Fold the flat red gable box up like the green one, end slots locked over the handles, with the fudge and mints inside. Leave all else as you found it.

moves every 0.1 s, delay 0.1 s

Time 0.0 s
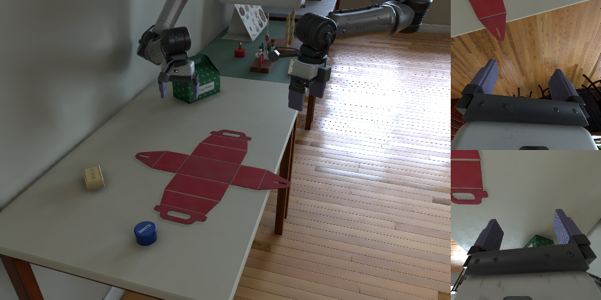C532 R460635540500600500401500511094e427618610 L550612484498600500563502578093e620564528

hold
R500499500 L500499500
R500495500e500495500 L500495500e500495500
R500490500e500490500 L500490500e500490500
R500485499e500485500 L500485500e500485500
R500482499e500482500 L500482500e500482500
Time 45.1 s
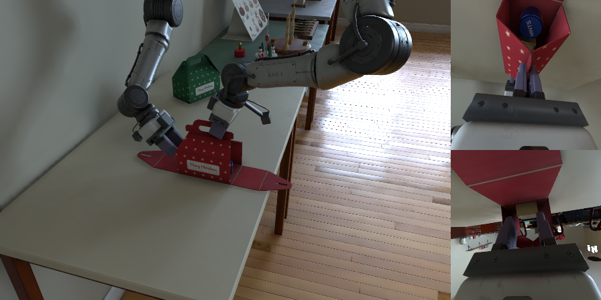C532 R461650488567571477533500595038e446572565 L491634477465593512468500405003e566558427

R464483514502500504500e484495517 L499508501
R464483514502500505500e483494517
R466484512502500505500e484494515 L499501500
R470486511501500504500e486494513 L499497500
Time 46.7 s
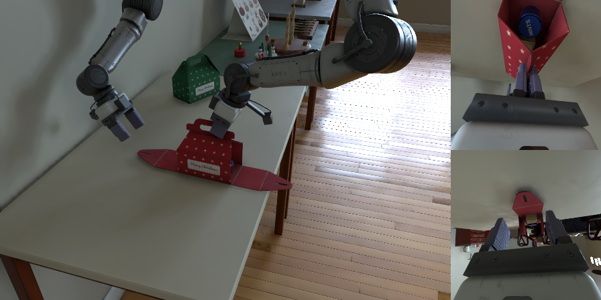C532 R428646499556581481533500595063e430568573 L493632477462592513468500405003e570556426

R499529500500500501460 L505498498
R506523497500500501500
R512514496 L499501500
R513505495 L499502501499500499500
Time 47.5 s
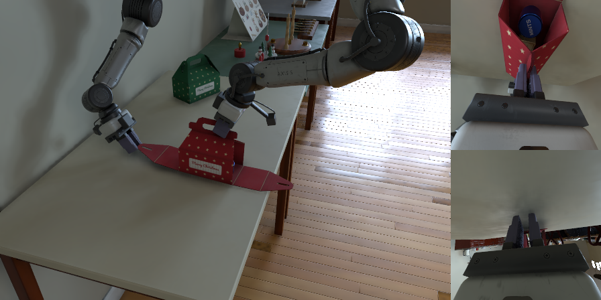C532 R430659498554582481532500595014e432572566 L493632477462592513468500405003e571555426

R508489497500500498500 L495503502499500498500
R510482497499500497500 L497503502500500498500
R511476496499500497500 L497502501
R514473495499500497500
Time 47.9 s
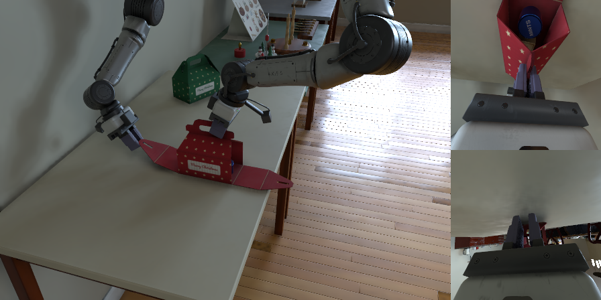C532 R433655497556581481533500595014e433571568 L492632477467594511468500405003e566557426

R518472493498500496500e512496509
R521473492498500496500
R524474491498500496500
R526477491499500496500
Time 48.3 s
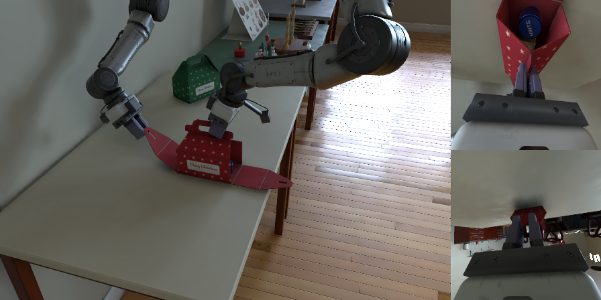C532 R440643495560578479533500595014e437569572 L491633477467594511468500405003e566557426

R527481490499500495500
R527485490498500495500
R527488490498500496500e517501497
R527491490499500497500e518501496
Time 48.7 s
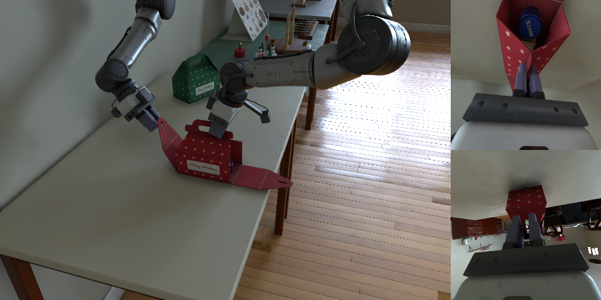C532 R452634491565573478533500595013e444568573 L491633477467594511468500405003e566557426

R525494490499500497500e515501494
R520498493e511500495
R515501495e509501495
R513502495
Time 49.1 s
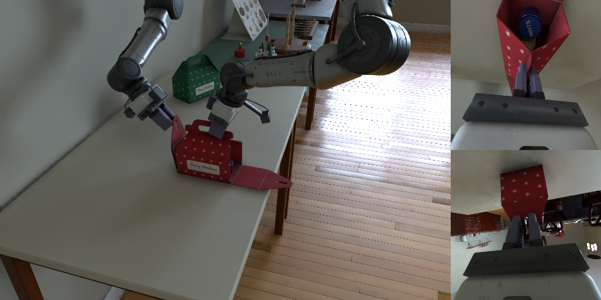C532 R462633487567571477533500595014e449569571 L491632477467594512468500405003e566557426

R508501496
hold
hold
hold
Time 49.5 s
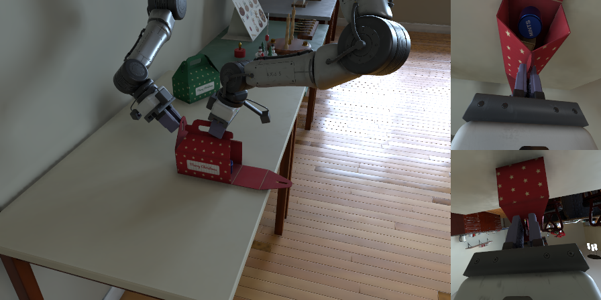C532 R465633486567571477533500595014e451569571 L491632477467594512468500405003e566557426

hold
L500501502
R500501501
R503501500
R505501499 L500502501
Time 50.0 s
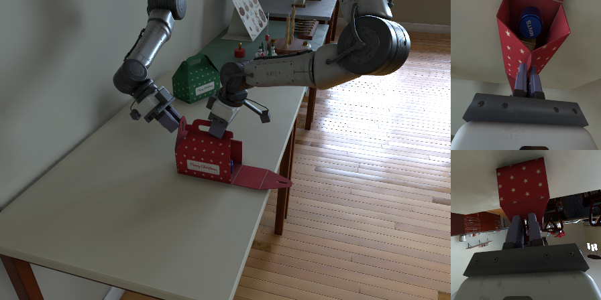C532 R465633486567571477533500595014e451569571 L491632477467594511468500405003e566557426

R507501498
R507502498
R507503498
R506503498
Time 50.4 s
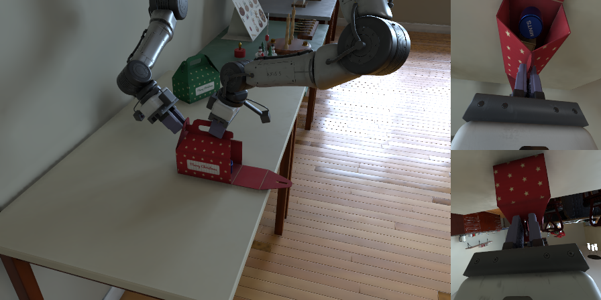C532 R468634485567571477533500595013e452569570 L491633477466594511468500405003e566557426

R505502498
R504501498
R503501498
R502500499
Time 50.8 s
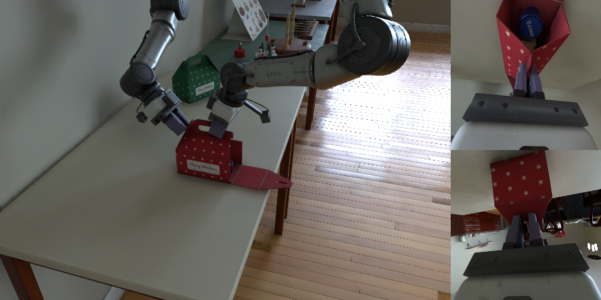C532 R470635485567571477533500595014e453569569 L491633477466593512468500405003e566557426

R496495501501500501500
R491488503501500503512
R494481503503500508500e506495508
R503477500505500512500e515494505
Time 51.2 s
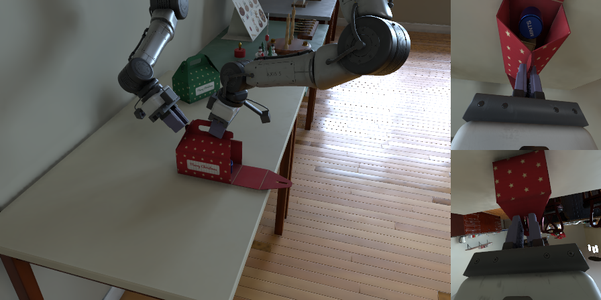C532 R467630485563575478532500595018e453568571 L491633477466594511468500405003e566557426

R510475496506500515500e520495502
R511476495506500516500e520496499
R509480497505500514500e518496498
R507485498503500510500
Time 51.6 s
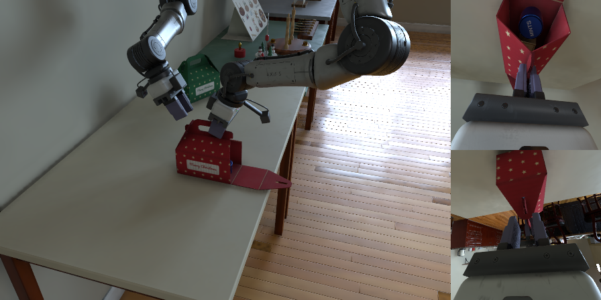C532 R471621484548586484533500594026e459567571 L491633477466593512468500405003e566557426

R503492499502500505500
hold
hold
hold
L501501500499500499528
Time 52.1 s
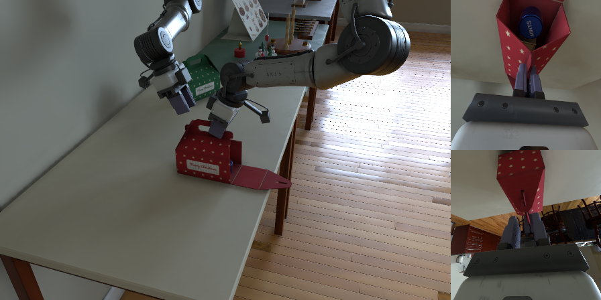C532 R472618484542590486533500594026e463566571 L491633477466593512468500405003e566557426

hold
L500500500
L500500500
hold
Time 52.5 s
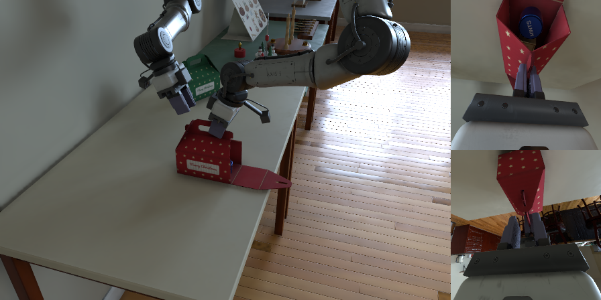C532 R472618484542590486533500594026e463566571 L491633477466593511468500405010e566557426

hold
L500500500500500499500
hold
hold
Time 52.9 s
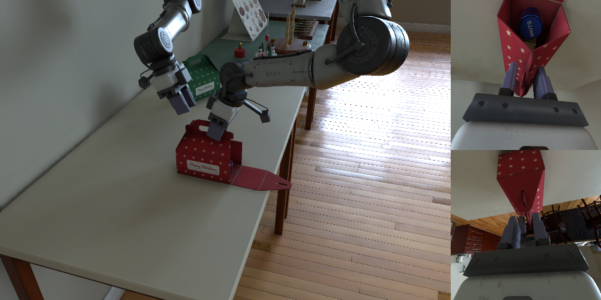C532 R472618484542590486533500594026e463566571 L491633478467594511468500405031e566557426

L500499500
L503497499
L509496497500500501500
R504502498500500501500 L518494493501500502500
R510505496501500503500 L527492490501500503500
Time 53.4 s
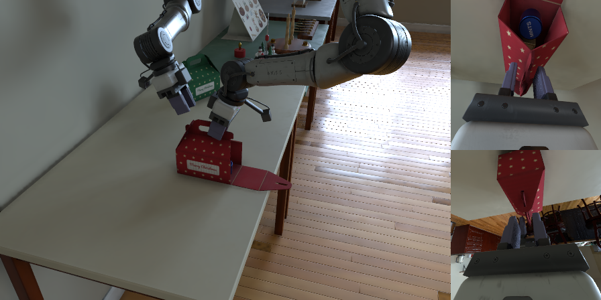C532 R472619484542590486533500594026e463566571 L493631477467594511468500405031e570555425

R517508494502500505500 L534490487501500504500
R520511492502500506500 L538490487501500504500e539475493
R519515493502500506500 L539494486502500504481
R514518494501500504500 L540501484502500505500
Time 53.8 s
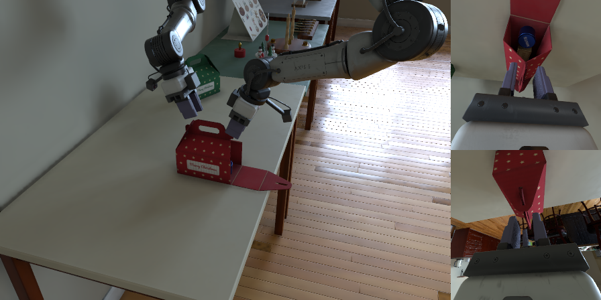C532 R479622481535593488533500595026e468566567 L508628472462592513468500405031e585546423

R509518497501500502474 L541510485502500505500
R506516499 L540518486502500505500
R503511499 L538523486502500505500
L538526485502500505500
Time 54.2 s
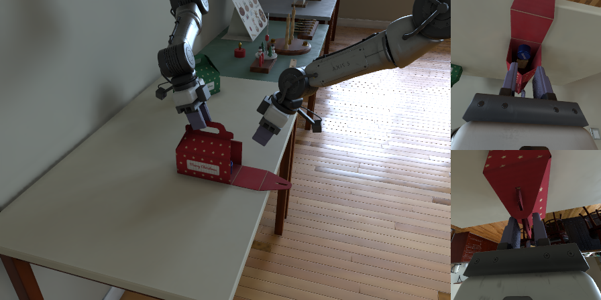C532 R483630480533594489533500595026e468567565 L524632466455588515468500405020e599538427

R500501500 L537526486502500505500
L537526486502500505500
L535524488501500504500
L531521489501500504500
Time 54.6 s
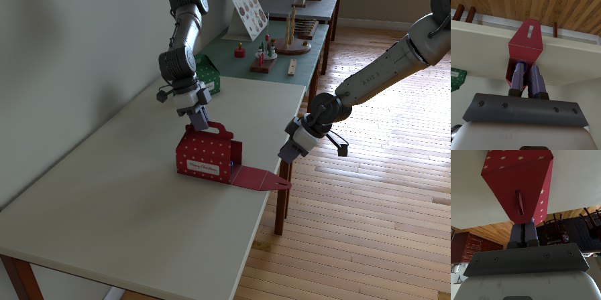C532 R483630480533594489533500595004e468567565 L538642461449585517468500405012e605537433

R499500501500500499500 L524517492501500503500
R496499501499500497500e499499503 L517512494501500502500
R494498502498500495500 L508511497
R493497503498500494500 L501516499
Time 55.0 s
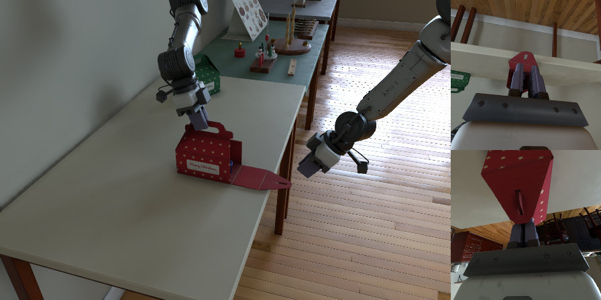C532 R482630480534593488533500595004e468567565 L549649458446582519468500405012e609538441

R493497503498500494500 L495521501
R493497502498500494500 L491523503
R495498501498500496500 L488518504
R498500500500500499500 L486509505
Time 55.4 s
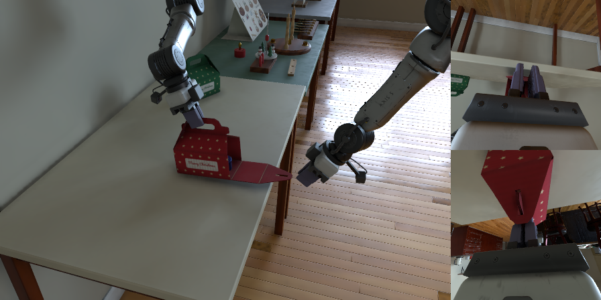C532 R480629481542590486533500595004e465567567 L548657458446582519468500405012e605544444

R503502499501500502500 L489502504
R507503498502500505500 L494500502
R508503498502500506500 L496498502
R508503497502500505500 L494497502
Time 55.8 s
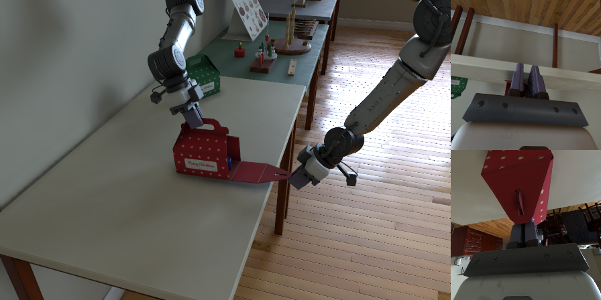C532 R480629481538592487533500595004e466567566 L543659460446582519468500405012e602547444

R506502497501500504500 L493492503500500501500
R505502498501500502500 L492485503501500502500
R503501499500500501500 L491478504501500503500
R502501499500500500500 L487474504501500503500
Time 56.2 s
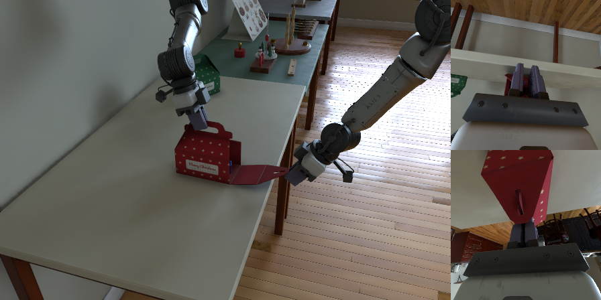C532 R483630480533594489533500595004e468567565 L540655461444581519468500405012e604544442

L483473506501500504500
L480472507502500504500
L477474508502500504500
L475476509501500504500
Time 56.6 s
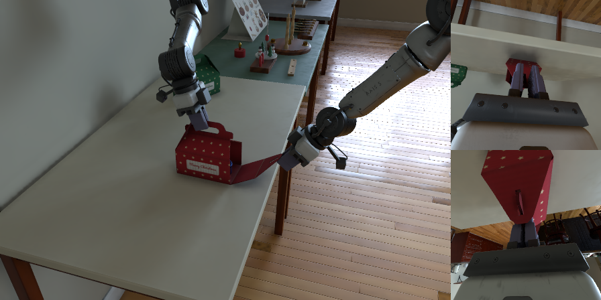C532 R483630480533594489533500595004e468567565 L533643463440577521468500405012e605540439

L473479510501500505500
L472483510502500504500
L472486510502500504500
L472489510502500504500
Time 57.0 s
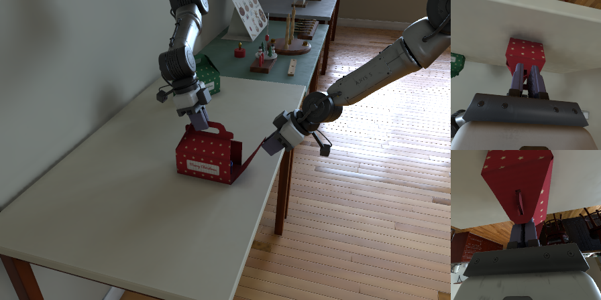C532 R483630480533594489533500595004e468567565 L522635467436574522468500405012e603541436

L474493510501500503500
L478497508501500502500
L482500507
L485501505
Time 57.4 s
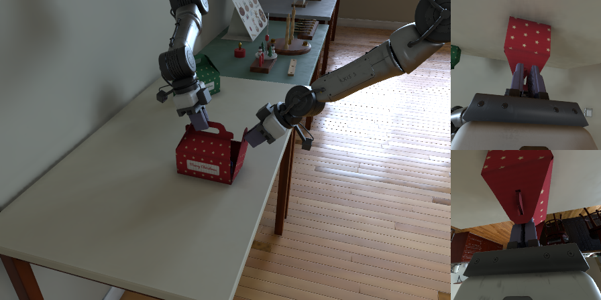C532 R483630480533594489533500595004e468567565 L512633470433571523468500405012e598546436

L489501504
L495501502
hold
hold
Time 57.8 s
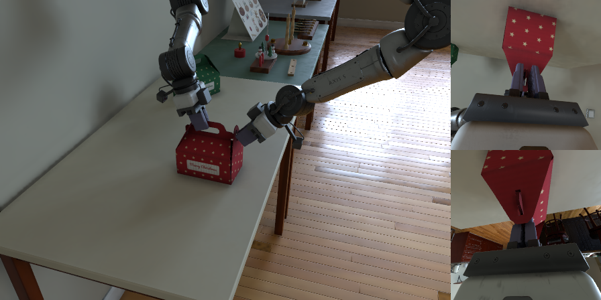C532 R483630480533594489533500595004e468567565 L508633472433571523468500405012e596547436

L498501500
L496502501
L495502502500501500500
L494502502
L494502501
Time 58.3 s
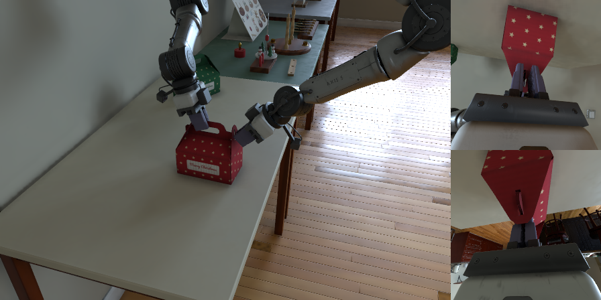C532 R483630480533594489533500595004e468567565 L507634472433570523467500405012e595548435

L494503502
L495502503
L495501503
L496501502
